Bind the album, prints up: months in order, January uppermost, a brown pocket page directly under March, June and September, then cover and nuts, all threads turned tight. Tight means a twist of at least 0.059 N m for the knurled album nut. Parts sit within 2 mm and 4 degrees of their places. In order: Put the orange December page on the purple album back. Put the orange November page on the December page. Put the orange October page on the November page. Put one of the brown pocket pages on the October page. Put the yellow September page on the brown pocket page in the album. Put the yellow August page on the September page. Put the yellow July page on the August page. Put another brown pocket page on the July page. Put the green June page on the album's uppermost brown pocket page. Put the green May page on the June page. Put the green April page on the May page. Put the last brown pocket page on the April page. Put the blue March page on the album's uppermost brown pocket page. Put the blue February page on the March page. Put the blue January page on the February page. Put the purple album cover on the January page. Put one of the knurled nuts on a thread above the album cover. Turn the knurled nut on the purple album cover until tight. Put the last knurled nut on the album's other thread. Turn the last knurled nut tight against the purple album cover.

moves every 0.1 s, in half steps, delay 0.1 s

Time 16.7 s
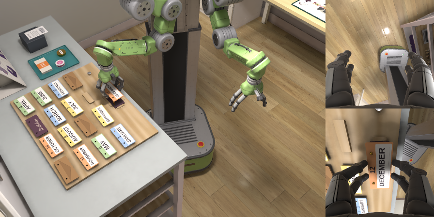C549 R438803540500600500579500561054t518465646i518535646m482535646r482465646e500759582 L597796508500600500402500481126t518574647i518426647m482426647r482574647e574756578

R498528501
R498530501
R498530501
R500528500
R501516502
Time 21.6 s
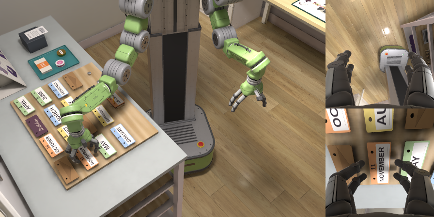C549 R416807454500600500580500561068t518458646i518542647m482542647r482458646e452754522 L597796508500600500402500481126t518574647i518426647m482426647r482574647e574755579

R502520499
R502512499
R501506502
hold
hold
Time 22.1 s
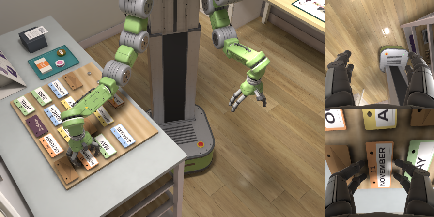C549 R416811453500600500580500561068t518458646i518542647m482542647r482458646e452755521 L597796508500600500402500481126t518574647i518426647m482426647r482574647e574755579

hold
hold
R502498503
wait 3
Rt500506500i500494500m500494500r500506500
Rt500511500i500489500m500489500r500511500
Rt500502500i500497500m500497500r500503500
Rt500502500i500497500m500497500r500503500
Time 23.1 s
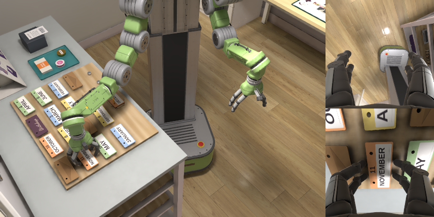C549 R416811454500600500580500561059t518463647i518538647m482538647r482463647e452755522 L597795508500600500402500481126t518574647i518426647m482426647r482574647e574755579

Rt500502500i500497500m500497500r500502500
Rr500504500
hold
hold
R501488502i500497499
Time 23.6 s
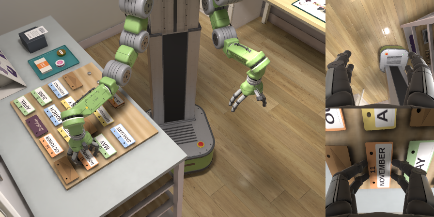C549 R416811454500600500580500561054t518465647i518535647m482535647r482465647e452755522 L597795508500600500402500481126t518574647i518426647m482426647r482574647e574755579

R501472502
R502450511
R503430526
R506434550
R510460582
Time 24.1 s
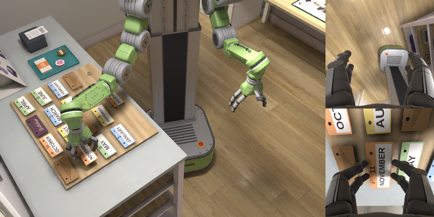C549 R417802456500600499580500560054t518465647i518535646m482535647r482465647e453753523 L597796508500600500402500481126t518574647i518426647m482426647r482574647e574755579

R512484606
R512496613
R511500611
R512500609
R513500610
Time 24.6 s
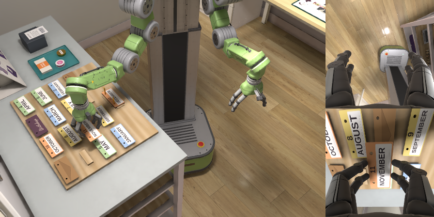C549 R419796482500600499580501560054t518465647i518535646m482535647r482465647e461756544 L597795509500600500402500481126t518574647i518426647m482426647r482574647e574755579

R512500613
R512500613
R511500611
R514502612
R519502609
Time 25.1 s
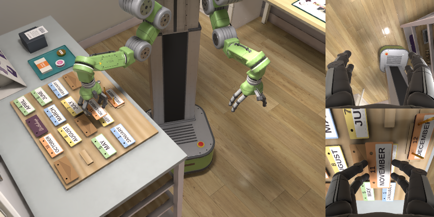C549 R422796512500600499580501560054t518465647i518535646m482535647r482465647e475756564 L597796508500600500402500481126t518574647i518426647m482426647r482574647e574755578

R534502603
R555504591
R562504573
R553504552
R536502530
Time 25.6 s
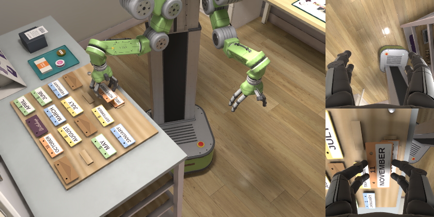C549 R433797537500600499580501560054t518465647i518535646m482535647r482465647e495754578 L597796509500600500402500481126t518574647i518426647m482426647r482574647e574755578

R515502514
hold
hold
R500500500
hold
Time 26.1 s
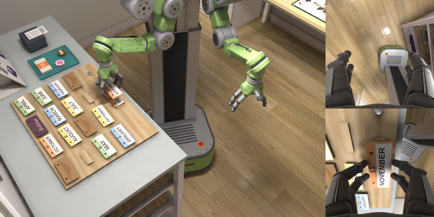C549 R438797541500600500580500561054t518465647i518535646m482535647r482465647e500755581 L597795508500600500402500481126t518574647i518426647m482426647r482574647e574755579

hold
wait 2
R498502501
R497504499
hold
hold
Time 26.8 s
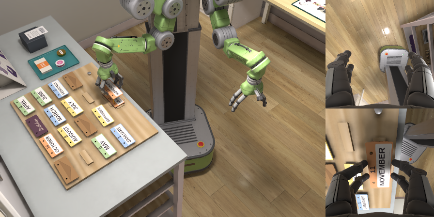C549 R438797540500600500580500561054t518465647i518535646m482535647r482465647e500755581 L597796508500600500402500481126t518574647i518426647m482426647r482574647e574755579

hold
R501502502e498508501
R499506503e497514499 Le500500500
R498510501
R498514501
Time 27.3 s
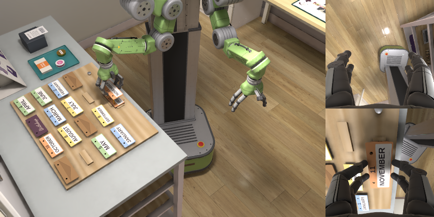C549 R438798540500600500580500561054t518465647i518535646m482535647r482465647e500757581 L597795508500600500402500481126t518574647i518426647m482426647r482574647e574755579

R500516500
R500518500
R500522500
R499526503
R499528503
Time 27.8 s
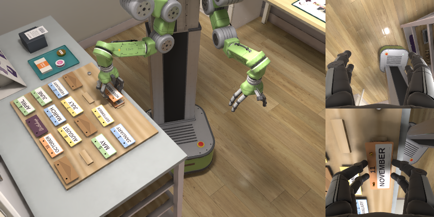C549 R438804540500600500580500561054t518465647i518535646m482535647r482465647e500760581 L597795509500600500402500481126t518574647i518426647m482426647r482574647e574755579

R498530501
R498528501
R500526500
R500516500
R499508503
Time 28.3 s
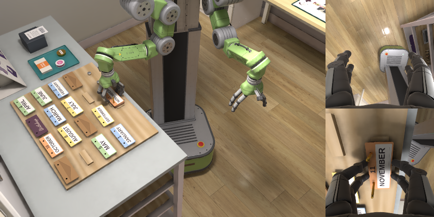C549 R438811540500600500580500561054t518465647i518535646m482535647r482466647e501763581 L597796508500600500402500481126t518574647i518426647m482426647r482574647e574755579

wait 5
R498500501
hold
hold
hold
Ri500499500m500498500r500501500
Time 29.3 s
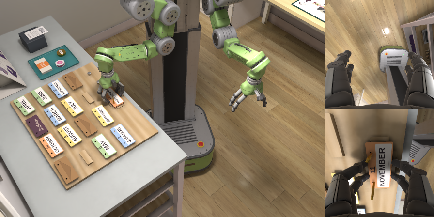C549 R438811540500600500580500560054t518465647i518535646m482535647r482466647e501763581 L597796508500600500402500481126t518574647i518426647m482426647r482574647e574755579

Rt500501500i500499500m500499500r500501500
R501502502t500499500i500501500m500501500r500499500
Rt500498500i500502500m500502500r500498500
Rt500497500i500503500m500503500r500497500
Rt500497500i500503500m500504500r500497500
Rt500494500i500506500m500508500r500492500
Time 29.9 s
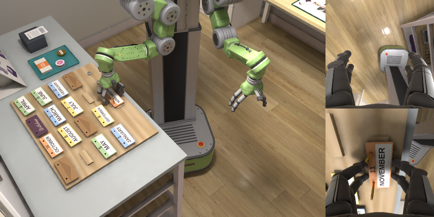C549 R438811540500600500580500561058t518463647i518537646m482536647r482464647e501763582 L597796509500600500402500481126t518574647i518426647m482426647r482574647e574755579

Ri500506500m500509500r500492500
Ri500506500m500508500r500492500
Ri500502500m500502500r500498500
Rm500499500r500501500
Ri500499500m500497500
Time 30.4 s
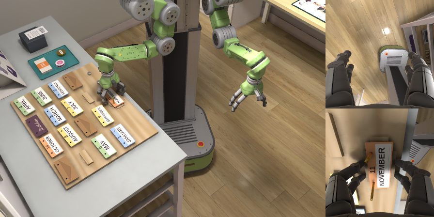C549 R438812540500600500580500561070t518458647i518543646m482545647r482456647e501764582 L597795508500600500402500481126t518574647i518426647m482426647r482574647e574755579

R498490501m500498500
R498468501
R494446494
R481430479
R464434461
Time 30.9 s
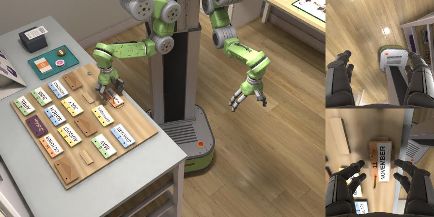C549 R437803539500600500580500561069t518458647i518543646m482543647r482457647e500761581 L597796509500600500402500481126t518574647i518426647m482426647r482574647e574755579

R445462437
R432490422
R425502418e414500439
R425506418
R427510417499498503500
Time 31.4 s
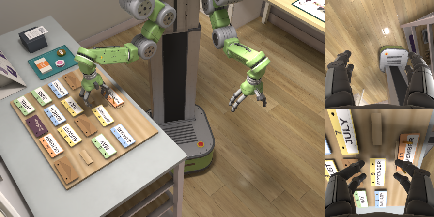C549 R418797518501600501580499561069t518458647i518543646m482543647r482457647e474758564 L597795508500600500402500481126t518574647i518426647m482426647r482574647e574755579

R428512419
R428512419
R427512417
R425512418497498502500
R426512420
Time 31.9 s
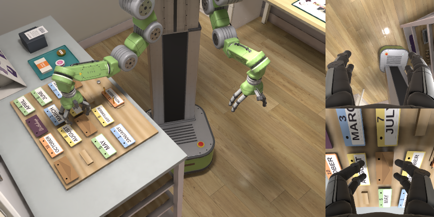C549 R400800498501600501579499561069t518458647i518543646m482543647r482457647e457758549 L597796508500600500402500481126t518574647i518426647m482426647r482574647e574755579

R428512419
R428512419
R429512421e434462434
R436512428
R453516446
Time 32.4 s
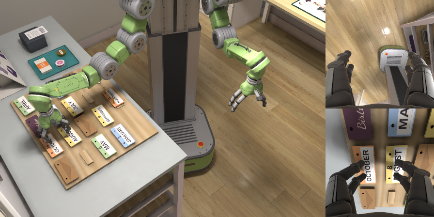C549 R379804474501600501578498562069t518458647i518543646m482543647r482457647e434749526 L596795508500600500402500481126t518574647i518426647m482426647r482574647e574755579

R472518468
R489510488
R497502499
hold
hold
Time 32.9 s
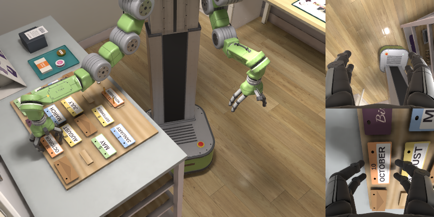C549 R375807470500600500578500562069t518458647i518543646m482543647r482457647e431747523 L597795508500600500402500481126t518574647i518426647m482426647r482574647e574755579

hold
hold
hold
hold
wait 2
R502496503500498500500
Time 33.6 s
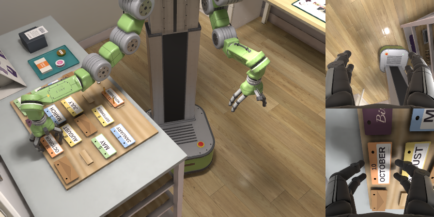C549 R375807470500600500578500562069t518458647i518543646m482543647r482457647e431747523 L597795508500600500402500481126t518574647i518426647m482426647r482574647e574755579

hold
hold
R504510502
R506520503
R505518501
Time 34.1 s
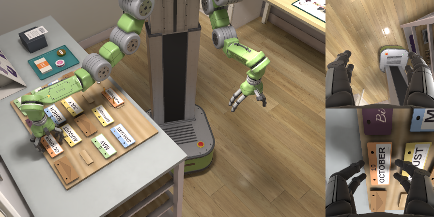C549 R376809470500600500578500563069t518458647i518543646m482543647r482457647e432748523 L597795508500600500402500481126t518574647i518426647m482426647r482574647e574755579

R503512501
R501506502
hold
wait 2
Rt500505500i500494500m500494500r500505500
Rt500511500i500489500m500489500r500511500
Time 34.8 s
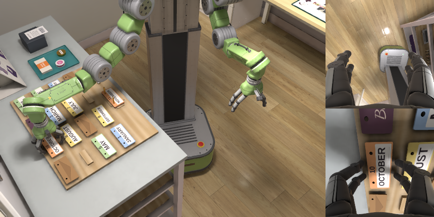C549 R376811470500600500578500563069t518458647i518543646m482543647r482457647e432749523 L597795508500600500402500481126t518574647i518426647m482426647r482574647e574755579

Rt500502500i500497500m500497500r500503500
Rt500502500i500497500m500497500r500504500
Rt500501500m500496500r500503500
Ri500497500m500497500
hold
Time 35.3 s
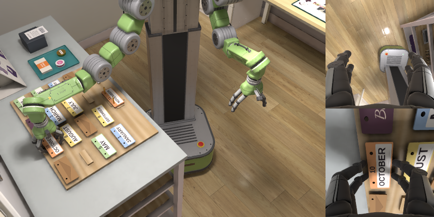C549 R376811470500600500578500563056t518464647i518536646m482536647r482464647e432749523 L597795508500600500402500481126t518574647i518426647m482426647r482574647e574755579

Rr500502499
R502488503
R502472503
R507450508
R518430520
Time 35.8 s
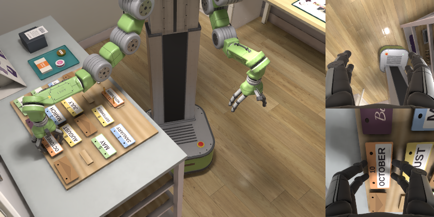C549 R376809470500600500578500563055t518465647i518535647m482535647r482465646e432748524 L596795508500600500402500481126t518574647i518426647m482426647r482574647e574755579

R535434540
R556460565
R571486579502502499500
R575496586
R575500586r500502500
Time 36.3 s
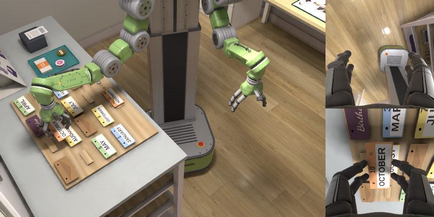C549 R389797485499600499578501562055t518465647i518535647m482535647r482465646e446753538 L597795508500600500402500481126t518574647i518426647m482426647r482574647e574755579

R574502584
R574502584
R574500584501502497500
R575500586
R573502587
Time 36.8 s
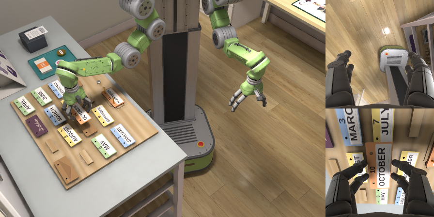C549 R409797507499600499579502561055t518465647i518535647m482535647r482465646e467758558 L597796508500600500402500481126t518574647i518426647m482426647r482574647e574755579

R573502587
R574502584503502498500
R574502584
R572502585
R564502576t500502499m500498499
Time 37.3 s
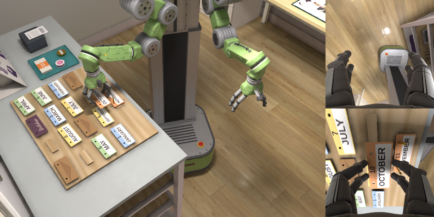C549 R427797528499600499580501561055t518465647i518535647m482535647r482465646e485757573 L597796508500600500402500481126t518574647i518426647m482426647r482574647e574755579

R551502556e561498534
R533502537e537506520
R513502515t500501500e514504508
R502502503
hold
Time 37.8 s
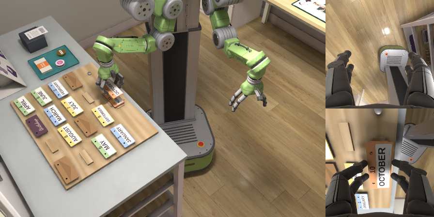C549 R438797541499600500580501561054t518465646i518535647m482535646r482465646e500757581 L597795509500600500402500481126t518574647i518426647m482426647r482574647e574755578

Rm500498500
hold
hold
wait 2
R497502499
hold
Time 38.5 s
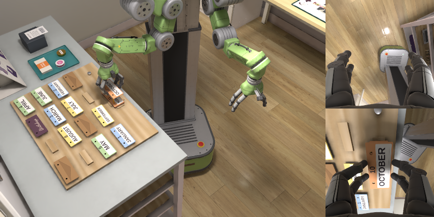C549 R438797541500600500580500561055t518465647i518535647m482535646r482465646e500756581 L597796509500600500402500481126t518574647i518426647m482426647r482574647e574755578

hold
R499500503
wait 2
R498502501
R498504501
R498510501
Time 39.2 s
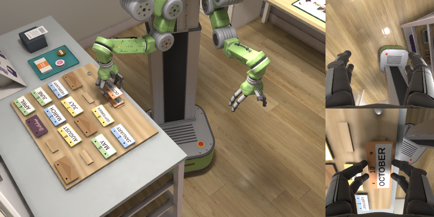C549 R438798541500600500580500561055t518465647i518535647m482535646r482465646e499757581 L597796508500600500402500481126t518574647i518426647m482426647r482574647e574755578

R500514500
R501516502
R498516501
R498520501
R500524500
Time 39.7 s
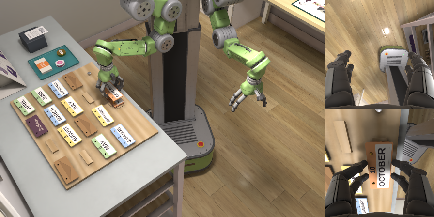C549 R438803540500600500580500561055t518465647i518535647m482535646r482465646e500760581 L597796509500600500402500481126t518574647i518426647m482426647r482574647e574755578

R501528502
R501530502
R498528501
R498524501
R501516502
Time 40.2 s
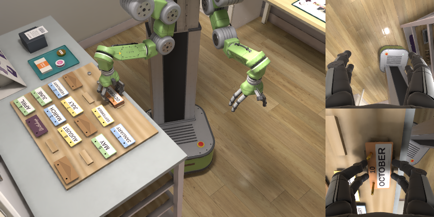C549 R438810541500600500580500561055t518465647i518535647m482535646r482465646e501763582 L597795508500600500402500481126t518574647i518426647m482426647r482574647e574755578

R500508500
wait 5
Rt500501500i500499500m500499500r500501500
Rt500501500i500499500m500499500r500501500
Rt500499500i500501500m500501500r500499500
Rt500498500i500502500m500502500r500498500
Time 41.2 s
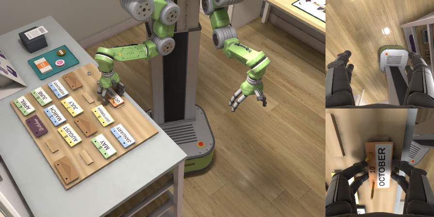C549 R438811540500600500580500561055t518465647i518536647m482535646r482464647e501764582 L597796508500600500402500481126t518574647i518426647m482426647r482574647e574755578

Rt500497500i500503500m500503500r500497500
Rt500496500i500504500m500504500r500496500
Rt500495500i500505500m500505500r500495500
hold
Ri500503500m500503500
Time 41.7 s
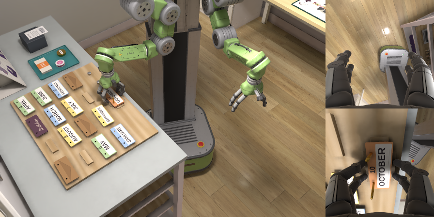C549 R438811540500600500580500561065t518460647i518540647m482540646r482460647e501764582 L597796508500600500402500481126t518574647i518426647m482426647r482574647e574755578

hold
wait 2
R499486503
R499466503
R492446493e481492488
R477430483
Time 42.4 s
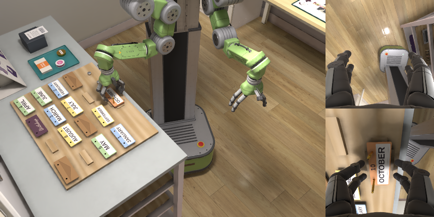C549 R437804540500600500580500561068t518458647i518542647m482542646r482458646e499762581 L597796509500600500402500481126t518574647i518426647m482426647r482574647e574755578

R455440466
R435470447
R429492428500502500500
R438502416e419496447
R453506407e432488449 Le500500500
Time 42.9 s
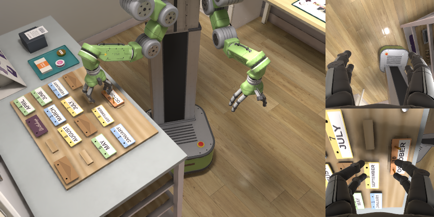C549 R423797527500600501580499560068t518458647i518542647m482542646r482458646e484759571 L597796509500600500402500481126t518574647i518426647m482426647r482574647e574755578

R465506403
R473508400
R473508398
R473510398
R473510398497502502500
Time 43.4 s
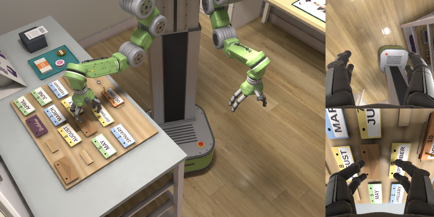C549 R413799497500600501580499560068t518458647i518542647m482542646r482458646e463758551 L597795508500600500402500481126t518574647i518426647m482426647r482574647e574755579

R473510398
R474508399
R474508399
R474508399
R474508399
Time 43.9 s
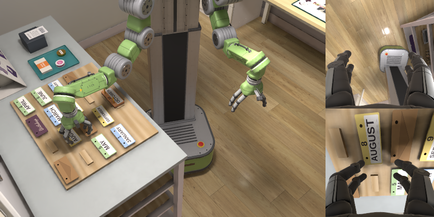C549 R406802469500600501581499559068t518458647i518542647m482542646r482458646e450755529 L597795508500600500402500481126t518574647i518426647m482426647r482574647e574755579

R474508399497502499500e462456422 Le500502500
R474508399
R474510399497502502500
R478512413
R486516439
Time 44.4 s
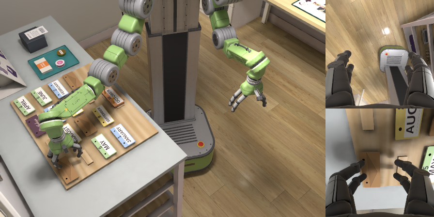C549 R399805444501600502581498558068t518458647i518542647m482542646r482458646e441744511 L596795508500600500402500481126t518574647i518426647m482426647r482574647e574756579

R494514466
R497506488
hold
R502500503
hold
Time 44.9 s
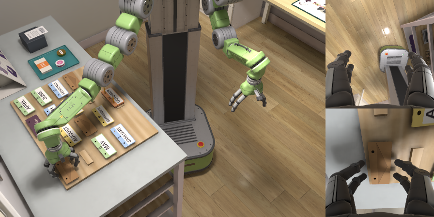C549 R397807438500600501581500558068t518458647i518542647m482542646r482458646e438736503 L597795508500600500402500481126t518574647i518426647m482426647r482574647e574756579

hold
hold
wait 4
R504496502
R504494502
hold
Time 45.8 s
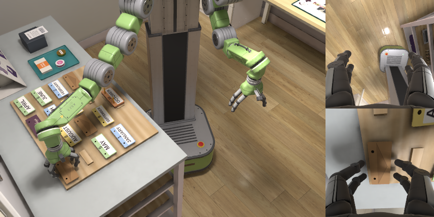C549 R398807438500600500581500558068t518458647i518542647m482542646r482458646e438737503 L597795508500600500402500481126t518574647i518426647m482426647r482574647e574756579

R502496503
hold
hold
R501508502
R501520502498500501500
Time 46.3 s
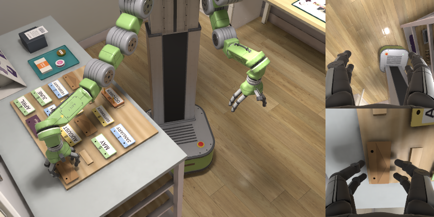C549 R398807438500600500581500558068t518458647i518542647m482542646r482458646e438737504 L597795508500600500402500481126t518574647i518426647m482426647r482574647e574756579

R502520503
R502512503
R502504503
hold
hold
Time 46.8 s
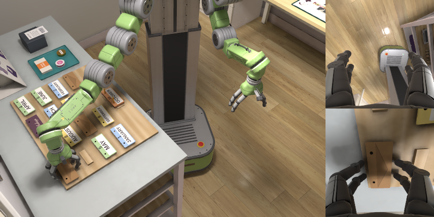C549 R398811438500600500581500558068t518458647i518542647m482542646r482458646e438738504 L597795508500600500402500481126t518574647i518426647m482426647r482574647e574756579

R501498502
hold
hold
Rt500503500i500497500m500497500r500503500
Rt500508500i500492500m500492500r500508500
Rt500502500i500498500m500498500r500502500
